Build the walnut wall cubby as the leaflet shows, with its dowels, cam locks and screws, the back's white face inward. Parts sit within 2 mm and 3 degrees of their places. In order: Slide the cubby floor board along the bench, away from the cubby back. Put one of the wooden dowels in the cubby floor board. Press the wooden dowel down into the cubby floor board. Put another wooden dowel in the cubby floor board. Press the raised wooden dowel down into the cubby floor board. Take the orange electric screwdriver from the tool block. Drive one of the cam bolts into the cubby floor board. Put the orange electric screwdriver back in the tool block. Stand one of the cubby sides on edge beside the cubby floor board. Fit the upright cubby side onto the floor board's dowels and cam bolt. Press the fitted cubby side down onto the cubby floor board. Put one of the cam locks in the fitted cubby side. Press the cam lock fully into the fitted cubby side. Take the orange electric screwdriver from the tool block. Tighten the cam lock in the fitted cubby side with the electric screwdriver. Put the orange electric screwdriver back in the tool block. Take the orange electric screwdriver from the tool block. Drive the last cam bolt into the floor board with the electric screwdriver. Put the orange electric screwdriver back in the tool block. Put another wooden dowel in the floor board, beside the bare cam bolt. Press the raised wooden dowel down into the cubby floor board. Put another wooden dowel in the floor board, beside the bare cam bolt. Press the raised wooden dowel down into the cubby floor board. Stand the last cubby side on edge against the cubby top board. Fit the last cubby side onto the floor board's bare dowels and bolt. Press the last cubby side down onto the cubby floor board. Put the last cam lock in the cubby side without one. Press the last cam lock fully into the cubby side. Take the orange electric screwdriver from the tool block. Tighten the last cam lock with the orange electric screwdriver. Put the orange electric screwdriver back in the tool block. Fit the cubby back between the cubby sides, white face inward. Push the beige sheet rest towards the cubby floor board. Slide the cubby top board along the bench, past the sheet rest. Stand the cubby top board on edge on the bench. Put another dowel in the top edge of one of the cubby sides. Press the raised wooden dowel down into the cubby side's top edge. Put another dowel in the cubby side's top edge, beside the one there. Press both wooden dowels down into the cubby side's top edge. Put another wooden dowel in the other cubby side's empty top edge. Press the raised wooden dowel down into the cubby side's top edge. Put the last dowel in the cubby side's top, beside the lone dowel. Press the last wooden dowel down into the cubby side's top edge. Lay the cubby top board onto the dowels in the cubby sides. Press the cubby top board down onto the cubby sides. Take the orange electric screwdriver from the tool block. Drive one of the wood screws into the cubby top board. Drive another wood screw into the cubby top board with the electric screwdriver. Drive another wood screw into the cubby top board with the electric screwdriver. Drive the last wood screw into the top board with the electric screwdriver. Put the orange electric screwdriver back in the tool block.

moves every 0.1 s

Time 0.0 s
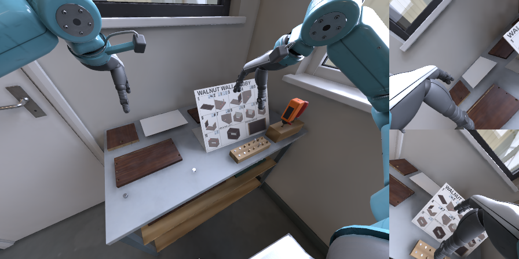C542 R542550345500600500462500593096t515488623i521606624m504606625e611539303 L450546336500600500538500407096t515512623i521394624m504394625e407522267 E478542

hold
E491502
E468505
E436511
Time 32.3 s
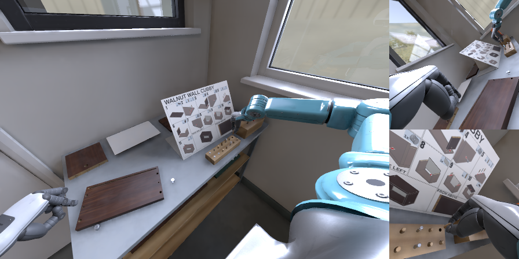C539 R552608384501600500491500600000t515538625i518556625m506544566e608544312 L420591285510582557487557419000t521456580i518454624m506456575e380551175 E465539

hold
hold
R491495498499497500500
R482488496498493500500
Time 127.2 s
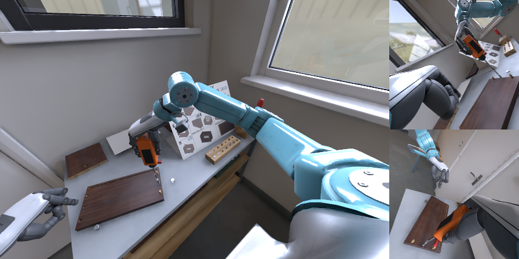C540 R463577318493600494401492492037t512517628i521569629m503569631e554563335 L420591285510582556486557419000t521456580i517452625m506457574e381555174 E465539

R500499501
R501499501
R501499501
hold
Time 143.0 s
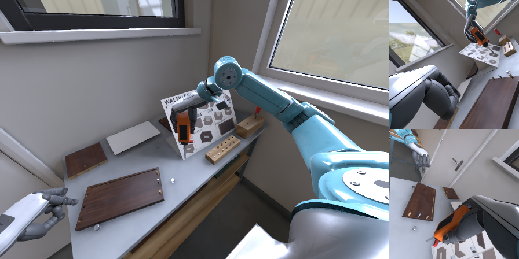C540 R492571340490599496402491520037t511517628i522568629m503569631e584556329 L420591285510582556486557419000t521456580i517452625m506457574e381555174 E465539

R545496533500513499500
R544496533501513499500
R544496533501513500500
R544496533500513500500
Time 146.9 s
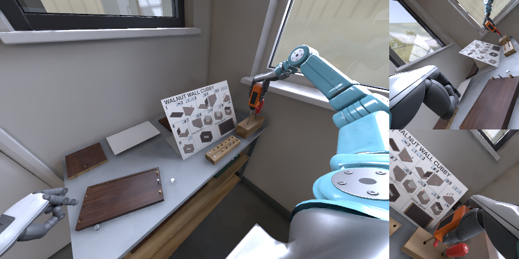C540 R575571403495600505440493580037t511517628i521568629m503569631e604545316 L420591285510582556486557419000t521456580i517452625m506457574e381555174 E465539

R501512499
R500514500
R500519500
R500523499
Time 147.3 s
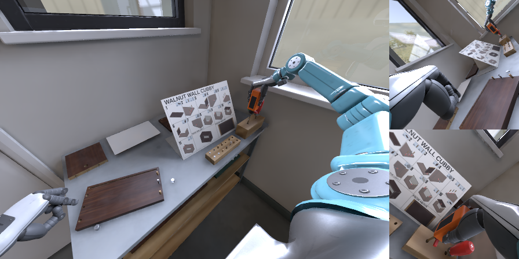C540 R575578403495600504440493580037t511517628i521568629m503569631e606544314 L420591285510582556486557419000t521456580i517452625m506457574e381555174 E465539

R500524499
R500521500
R500516500
R500510499
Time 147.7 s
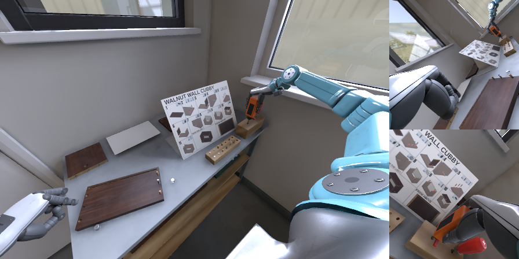C540 R575587403495600504440493580037t511517628i521568629m503569631e607544313 L420591285510582556486557419000t521456580i517452625m506457574e381555174 E465539

R500504499
hold
R500499500
hold
R500500500t501514499i500493499m500490498
Rt500505500i500498500m500497499
Rt500499500i500501500m500501500
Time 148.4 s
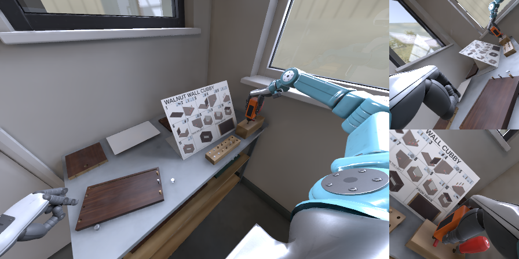C539 R575589403495600505440493580039t511516628i522569629m503570632e607544313 L420591285510582556486557419000t521456580i517452625m506457574e381555174 E465539

Rt500499500m500501499
Rt500499500i500502499m500502499
Rt500498500i499502499m500502499
Rt500493499i499505498m501504498
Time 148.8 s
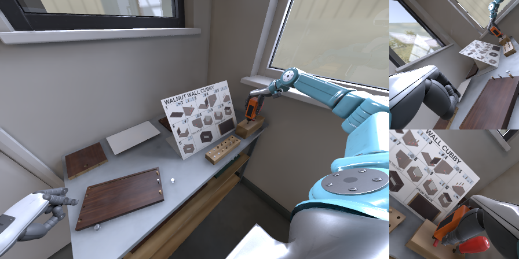C539 R575589403495600505440493580043t511514628i521571628m503573631e607544313 L420591285510582556486557419000t521456580i517452625m506457574e381555174 E465539

Rt502482498i499504498m501504497
Rt503480497i500505498m501505496
Rt503483497i500508499m501507497
Rt502490498i500511499m500511498
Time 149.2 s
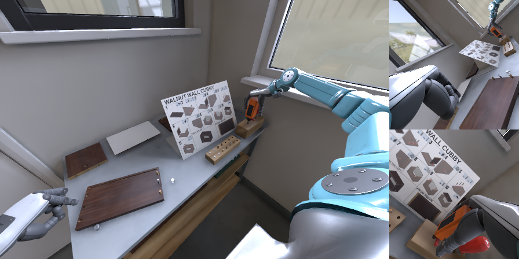C539 R575589403495600505440493580071t514493625i521579626m504580626e607544313 L420591285510582556486557419000t521456580i517452625m506457574e381555174 E465539

Rm500508499
Rt500499500
Rt500502501
Rt500503501
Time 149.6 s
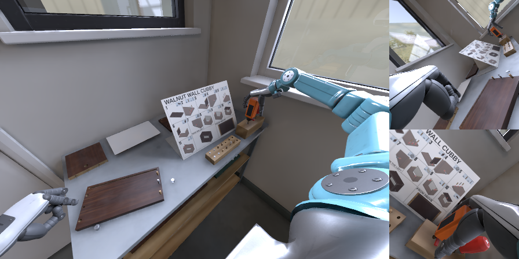C539 R575589403495600505440493580080t515491624i521586625m504586626e607544313 L420591285510582556486557419000t521456580i517452625m506457574e381555174 E465539

Rt500504501
Rt500504500
Rt500504500
Rt500504500
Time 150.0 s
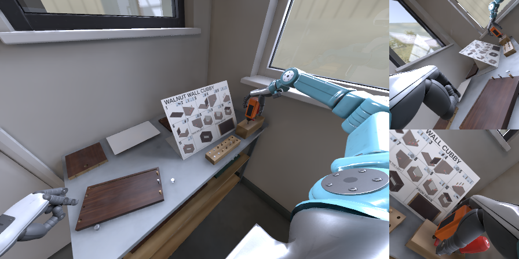C539 R575589403495600505440493580072t515499625i521586625m504586626e607544313 L420591285510582556486557419000t521456580i517452625m506457574e381555174 E465539

Rt500504500
Rt500504500
Rt500504500
Rt500504500
Rt500505500
Rt500505500
Rt500505500
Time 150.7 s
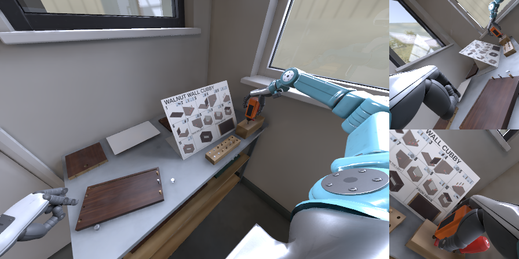C539 R575589403495600505440493580065t515506625i521586625m504586626e607544313 L420591285510582556486557419000t521456580i517452625m506457574e381555174 E465539

hold
hold
R500498500
R500490499
R501481499
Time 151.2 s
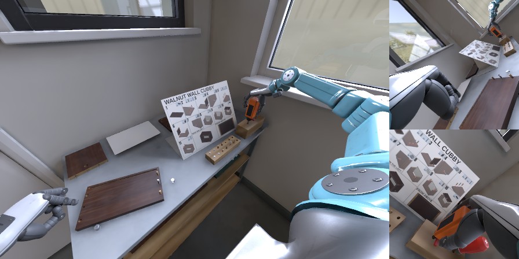C539 R575588403495600504440493580062t515508625i521586625m504586626e607543313 L420591285510582556486557419000t521456580i517452625m506457574e381555174 E465539

R502470499
R502462498
R502457498m500499500
R502456498
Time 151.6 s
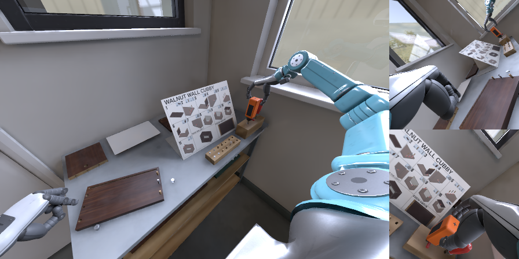C539 R576572402495600505440493580062t515509625i521586625m504586626e606543314 L420591285509582556486557419000t521456580i517452625m506457574e381555174 E465539

R501457499
R501459500
R500467500
R499476500
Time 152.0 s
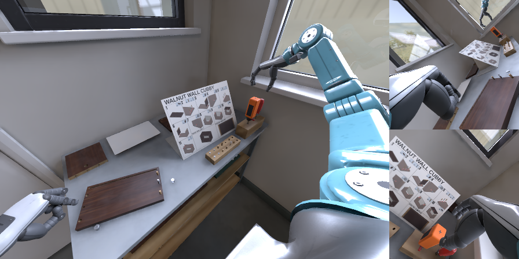C539 R577555402494600505440493580062t515509625i521586625m504585626e599544321 L420591285509582556486557419000t521456580i517452625m506457574e381555174 E465539

R500488500
R500496500
hold
hold
B500503500
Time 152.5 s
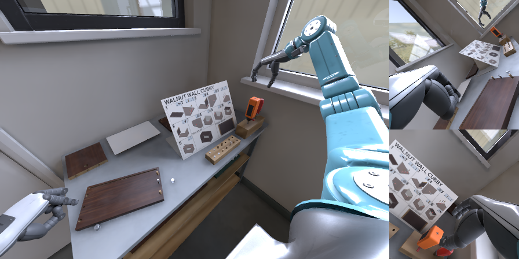C539 R576552402495600504440493580062t515509625i521586625m504585626e597543322 L420591285510582556486557419000t521456580i517452625m506457574e381555174 E465539

B500511498
B501522496
B501534495
B501544494
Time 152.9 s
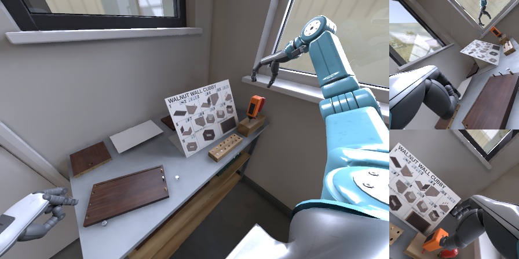C540 R576552402494600504440493580062t515509625i521586625m504585626e597543322 L420591285509582556486557419000t521456580i517452625m506457574e380555174 E465539

B501553492
B502559491
B502563490
B502565490
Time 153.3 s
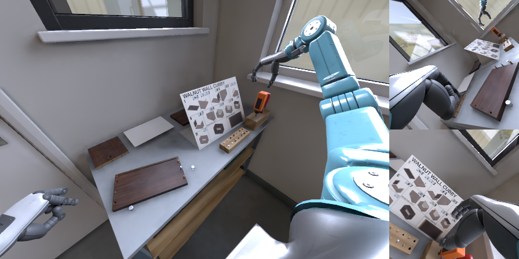C539 R576552402495600505440493580062t515509625i521586625m504585626e597543322 L420591285509582556486557419000t521456580i517452625m506457574e381555174 E465539

B502565490
B502562490
B501557491
B501551492
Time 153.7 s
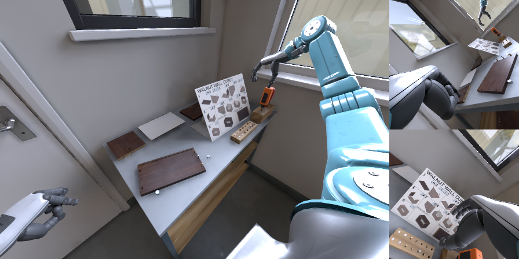C539 R576552402495600505440493580062t515509625i521586625m504585626e597543322 L420591285510582556486557419000t521456580i517452625m506457574e381555174 E465539

B501543493
B501532495
B501521497
B500510499
